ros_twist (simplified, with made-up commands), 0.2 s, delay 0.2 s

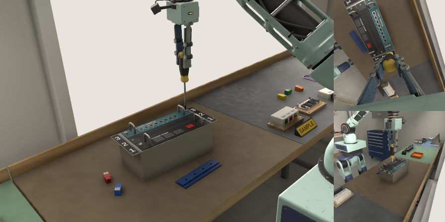R 638 -123 294, 1 1 -100, 98 -22 1, 31. Base. Camera -154 602 639, 70 -57 -44, -65 -76 -6

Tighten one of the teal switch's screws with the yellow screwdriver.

twist: {linear: {x: 0.004, y: -0.004, z: 0.000}, angular: {x: -0.01, y: 0.00, z: -2.10}}
gripper: {position: 0.000}
cmd_vel: {linear: {x: 0.000, y: 0.000}, angular: {z: 0.00}}
